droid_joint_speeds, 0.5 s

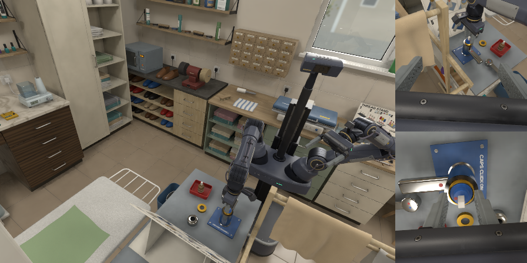R joints -22 56 -23 47 -1 82 100, 628 -120 130, 0 0 -100, 100 -2 0, 38. L joints -89 -31 -37 103 -40 60 -172, 392 140 428, 65 -54 -53, -64 -77 0, 110. Torso joints 477. Base. Camera 1275 -1 993, -73 -37 -58, -51 86 9

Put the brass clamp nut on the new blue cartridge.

[0.00, -0.01, 0.00, 0.01, 0.01, -0.01, 0.00, 0.33, 0.00, 0.00, 0.00, 0.00, 0.00, 0.00, 0.00, 0.00, 0.000, 0.000, 0.000, 0.000]
